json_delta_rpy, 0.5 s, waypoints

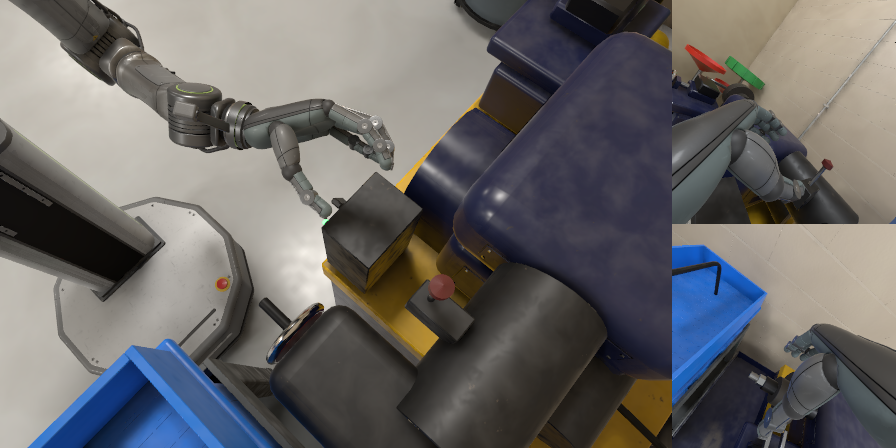R 687 -496 1289, 0 0 -100, 100 0 0, 114, tips 18 -13 147, 25 124 148, 5 125 149, -15 125 145, -33 123 122. L 503 394 1105, 97 -17 -14, -20 -94 -26, 80, tips 18 -6 148, 25 -104 149, 5 -104 149, -15 -105 145, -32 -105 130. Camera 662 214 1628, -24 22 -94, 74 68 -3

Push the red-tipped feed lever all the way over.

{"right": {"position": {"x": 0.4, "y": -0.7, "z": -0.5}, "rotation": {"roll": 0.0, "pitch": 0.1, "yaw": 0.0}}, "left": {"position": {"x": 132.6, "y": -31.0, "z": 22.8}, "rotation": {"roll": -10.8, "pitch": 4.2, "yaw": -3.9}, "thumb": {"thumb_x": 0.1, "thumb_y": -0.1, "thumb_z": 0.0}, "index": {"index_x": 0.0, "index_y": -0.2, "index_z": 0.0}, "middle": {"middle_x": 0.1, "middle_y": -0.7, "middle_z": 0.0}, "ring": {"ring_x": 0.0, "ring_y": 0.3, "ring_z": 0.0}, "little": {"little_x": -0.1, "little_y": -2.5, "little_z": -1.2}}}
